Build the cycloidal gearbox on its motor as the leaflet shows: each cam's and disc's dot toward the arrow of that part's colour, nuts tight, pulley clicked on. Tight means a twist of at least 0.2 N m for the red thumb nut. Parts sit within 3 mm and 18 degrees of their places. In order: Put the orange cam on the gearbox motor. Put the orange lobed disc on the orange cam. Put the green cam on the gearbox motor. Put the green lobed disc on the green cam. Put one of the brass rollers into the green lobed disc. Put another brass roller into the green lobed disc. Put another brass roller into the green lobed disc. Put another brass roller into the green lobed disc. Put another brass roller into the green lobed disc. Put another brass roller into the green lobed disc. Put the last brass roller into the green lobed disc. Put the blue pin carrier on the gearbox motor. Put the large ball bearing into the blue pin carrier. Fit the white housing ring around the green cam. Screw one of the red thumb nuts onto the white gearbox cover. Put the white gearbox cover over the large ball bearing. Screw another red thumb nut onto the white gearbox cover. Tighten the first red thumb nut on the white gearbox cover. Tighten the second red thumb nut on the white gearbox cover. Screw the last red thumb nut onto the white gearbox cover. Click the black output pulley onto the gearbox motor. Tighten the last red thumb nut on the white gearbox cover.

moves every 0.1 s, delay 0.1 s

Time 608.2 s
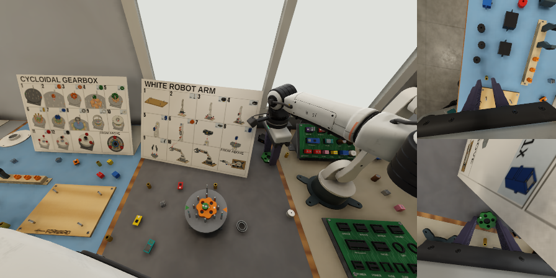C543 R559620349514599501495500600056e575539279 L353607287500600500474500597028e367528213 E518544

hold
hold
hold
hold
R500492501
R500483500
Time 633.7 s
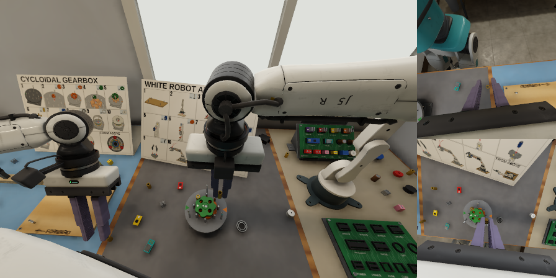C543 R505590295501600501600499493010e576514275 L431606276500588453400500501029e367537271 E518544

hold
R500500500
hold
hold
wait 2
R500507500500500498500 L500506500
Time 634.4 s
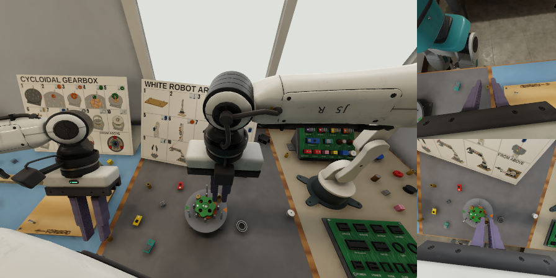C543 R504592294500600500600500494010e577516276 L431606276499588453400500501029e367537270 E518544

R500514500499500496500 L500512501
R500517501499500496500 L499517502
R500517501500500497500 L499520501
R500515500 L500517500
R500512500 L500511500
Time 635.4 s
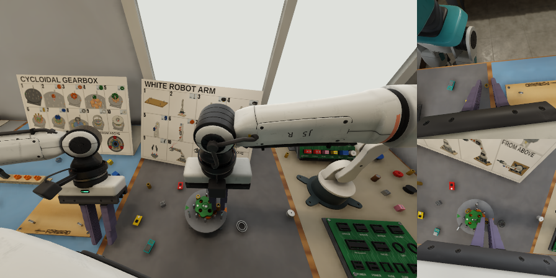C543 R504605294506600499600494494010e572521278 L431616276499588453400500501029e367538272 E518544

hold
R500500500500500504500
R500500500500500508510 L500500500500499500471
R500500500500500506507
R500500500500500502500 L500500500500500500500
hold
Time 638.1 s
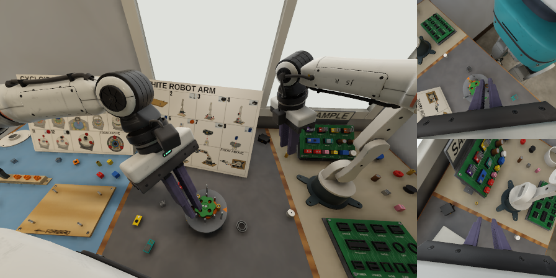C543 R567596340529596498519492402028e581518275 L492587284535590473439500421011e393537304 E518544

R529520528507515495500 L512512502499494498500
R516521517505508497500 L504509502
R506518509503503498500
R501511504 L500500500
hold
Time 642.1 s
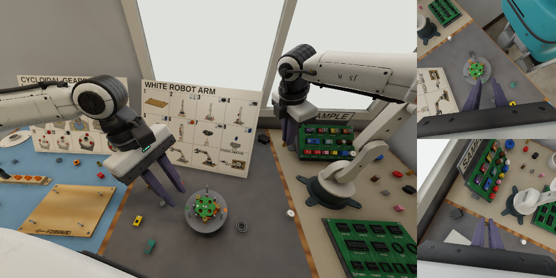C543 R563592342528596507530498405010e582516274 L475591295534592483445505416029e379537291 E518544

R442497465498468505500 L434503524507502506500
R442498465499468504500e499490496 L433504522508502506500
R441498465500467503500 L433504518509502506500
R440497465501467502500 L432503516509502506500e486497451
R441496466502467502500 L432502513509503506500e491497451
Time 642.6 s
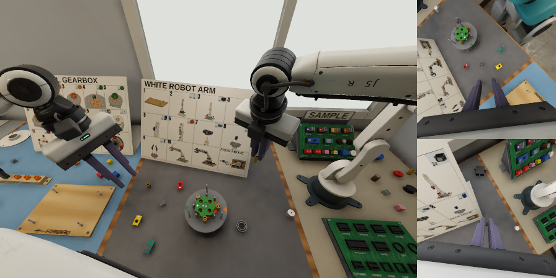C543 R532589323514597518579500439010e584509270 L439592308526596496442512419029e364534262 E518544

R442497466503467501500 L431503510509503506500e494499451
R442498466504468500500 L431503507509503507500
R443498466505469499500 L431503505509504507500
R451501470505473499500 L431503504509505507500
R460505476504478499500 L431502503509505507500e504503465
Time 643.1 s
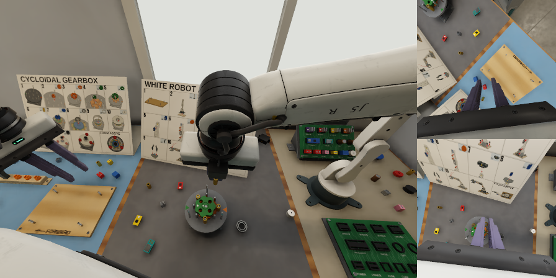C543 R500587304499596530600502497010e572506273 L402593313516598511436519426029e361533236 E518544

R474510485503486500500 L431502502509506507500e505506470
R487513492502493500500 L431503502509507508500e505504476
R496509497500497500500 L432502501509507509500e505503480
R499502500 L431501501509507509500e503505488
L431501501508507510500e503508493
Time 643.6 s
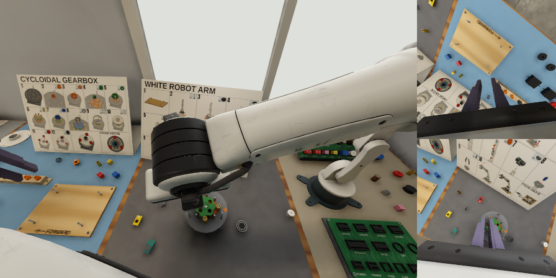C543 R487592297493594534598500521010e564507276 L364594314506596527425522438029e364535220 E518544

L431502502508507510500
L431502502508507511500
L431501502507506511500
L432501502507505511500
L432502502507505512500
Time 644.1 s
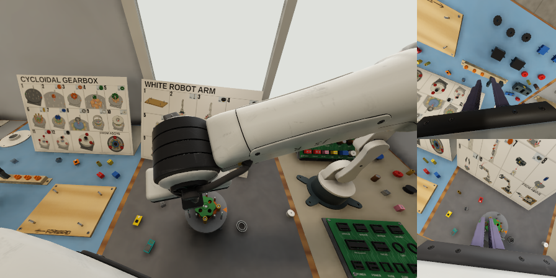C543 R487592297493594533598500521010e564507276 L325595314494591540414516452029e364538220 E518544

L431505502507505512500
L433507502507504512500
L443512502505502510500
L455515502504501508500
L471516503503501506500
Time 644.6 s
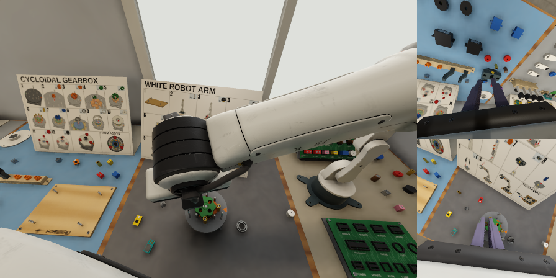C543 R487592297493594533598500521010e564507276 L290599314482584552408504461029e362544233 E518544

L486515502
L495508502500500502500
L498502502
hold
L500500501
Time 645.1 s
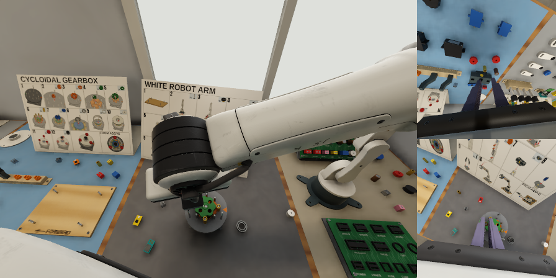C543 R487592297493594533598500521010e564507276 L281605314478581554407500462029e362547241 E518544

hold
hold
hold
R500507499 L500506501
R500514499 L499513502
R499518499 L499518503
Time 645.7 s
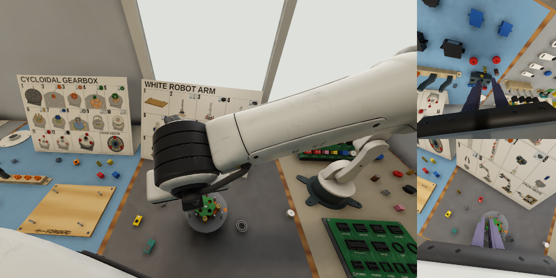C543 R487594297493594533598500521010e564508276 L281607315478581554407500462029e362547241 E518544

R500517500 L500520503
R500514500 L500517501
R500511500 L500511500
R500510500 L500505499
R500510500 L500502499
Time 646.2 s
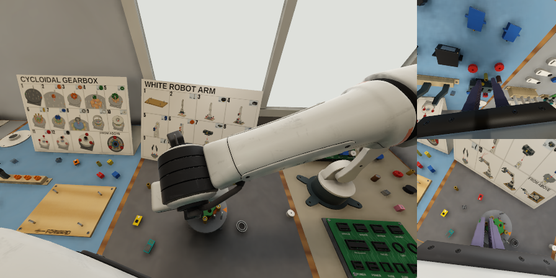C543 R487602296493594533598500521010e562512278 L281616316478581554408500462029e363551245 E518544

R500507500
hold
hold
hold
R500500500500500498500
R501500500500500496510 L500500500500500500471
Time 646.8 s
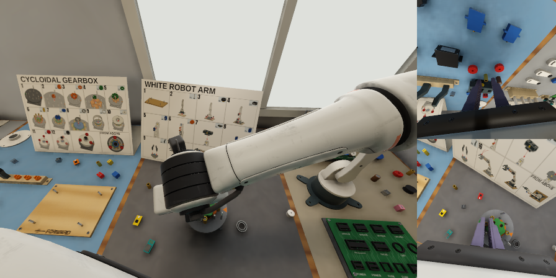C543 R487604296493594533598500521010e562513278 L281616315478581554408500462029e363551245 E518544

R500500500500500497507
hold
hold
hold
hold
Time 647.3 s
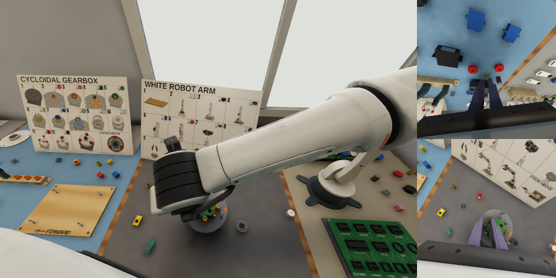C543 R487604296497594533598496521017e559513278 L281616315478581554408500462011e363551245 E518544

hold
hold
R500492500 L500492500
R501484500 L500482500
R503476501 L504470500500501500500
R507472504500501500511 L510462500499503501500
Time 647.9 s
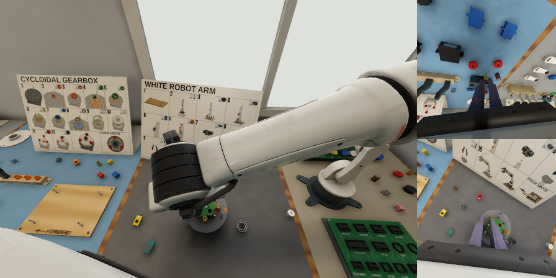C543 R487599296497594533598496521017e560511278 L282610315478581554407500462011e362549243 E518544

R519475511499504500500 L523461499496507502500
R532480518499507499500 L538465497493511503500
R544486524499509498500e532492489 L553474497491515503500
R552490528499511498500e536495487 L563483496489519503500
R556492530499512499500e537500487 L568491496489521503500
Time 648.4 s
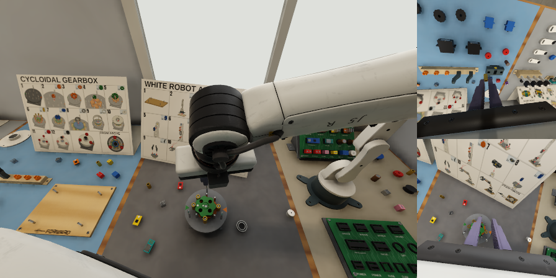C543 R504588306502595532599495509028e572505273 L301592314483586548402491481011e362540228 E518544

R558492530499512499500e535501486 L570496496489522502500
R560495528500513498500 L571500495489522501500
R560498526501513498500 L570501495489522500500e502496492
R559497527502513498500 L570501495490523499500e502498496
R558494530503512498500 L571500496491524498500e500496501
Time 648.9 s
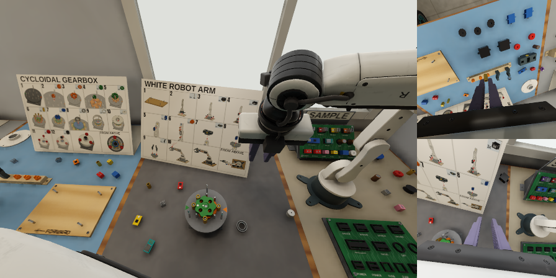C543 R536585321511595530599493485028e592506265 L339590311494594534404486523011e365535217 E518544

R554488534503511497500 L571500495491523498500e498497506
R550482537502511498500 L571500495492523498500
R546476539503510498500 L570500496493524497500
R544473539503510498500 L571500496493524496500
R544471539503510498500 L571499496494524495500e494503525
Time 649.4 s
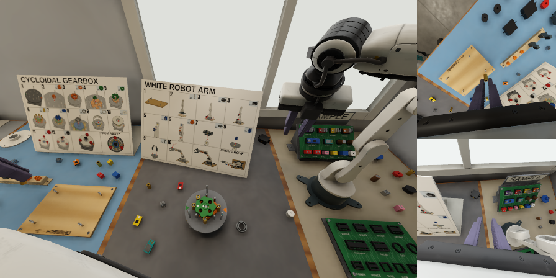C543 R565576341520593531593491465028e598508261 L377590308507598519423494564011e364533220 E518544

R545471537504510498500 L571499495494524495500
R548472532504510498500 L571498496495524494500
R552475527504510499500 L571498496496524493500
R556483516504511499500 L571498495496523492500
R560490504505511498500 L571498495497523492500
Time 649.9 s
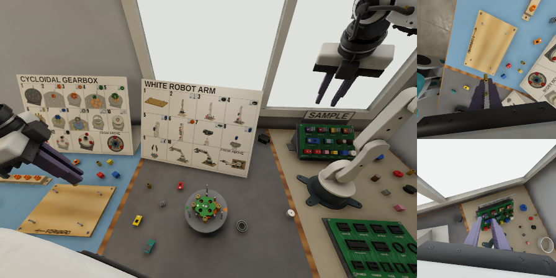C543 R592561358528591531584492446028e593507265 L415589306521598503458506591011e361533238 E518544

R562498493505511498500 L571498495498523491500
R562504485504511499500 L571497495498523490500
R559511479504510499500 L571497496499523490500
R558516476504509499500e530505474 L570497496499522489500
R557521477503509499500 L571496496500522488500e528504558
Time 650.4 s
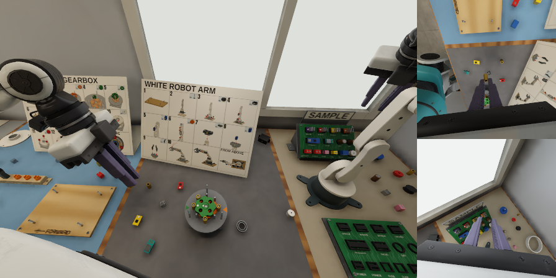C543 R626563351536588531571495430028e605510257 L453588303534593487502513599011e366535269 E518544

R555524479503509499500 L571497496501522488500e534503556
R554530481503509498500 L570498497502521487500e538504550
R554534483503508498500 L568500496502520487500
R552535485504508497500 L561502497502517488500
R551536486503507497500 L551505498502514489500
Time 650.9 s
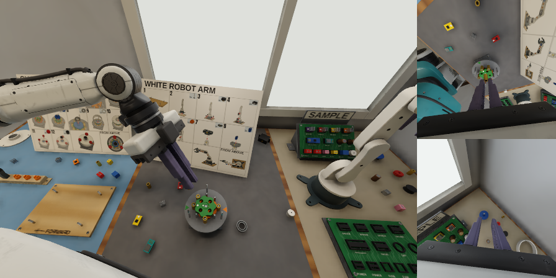C543 R656579340543585530559498419028e616517246 L491587300545585473543506590011e386538298 E518544

R550537487503505497500 L534508499502509492500
R548536487503505497500 L520510500501505495500
R541533488502504497500 L509506501
R532530491502503498500
R520523494
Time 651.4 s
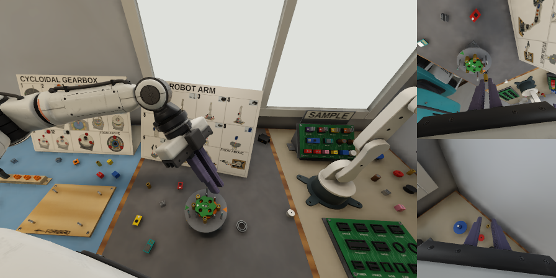C543 R682599333550582529551500414028e619530245 L504591299549581468554500584011e397543307 E518544

R510516497 L500500500
R503508500500500499500
R500503501
hold
hold
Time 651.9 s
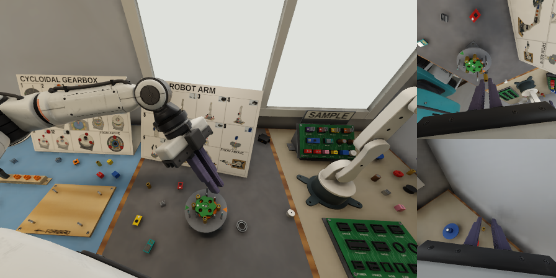C543 R686605332551581529550500413028e619535246 L504591299549581468554500584011e397543307 E518544

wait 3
L499500500501503501500
L498500500502507501500
L497500501502512502500
L496500501503517503500
L495500501503523503500e522496512
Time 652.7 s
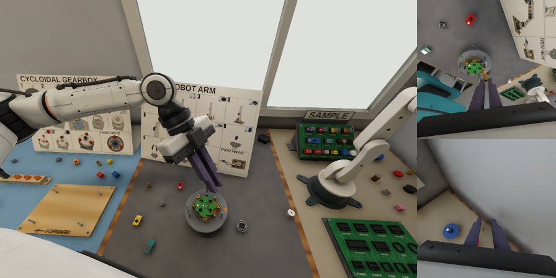C543 R686605332551581529550500413028e619535246 L503591300543583464565499576011e400542308 E518544

L493500501503526503500e524496512
L493500501501527502500e527496512
L493499502500528502500e528500511
L493498502499528501500e530502510
L493498501497527500500e527500508
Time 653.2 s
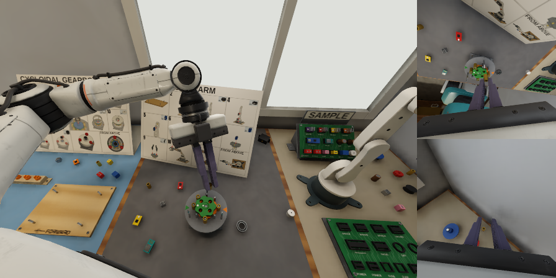C543 R686605332551581529550500413028e619535246 L499590300517585451594501534011e413541315 E518544

L494499501496524499500
L495500501496519499500
L496501501497514499500
L497502501498509500500
L499502501499504500500
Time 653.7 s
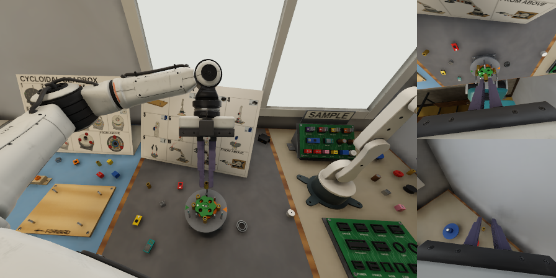C543 R686605332551581529550500413028e619535246 L496590301498581442600500497011e426542318 E518544

hold
hold
hold
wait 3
R498506500 L501504500
R495513500 L501508500499500499500
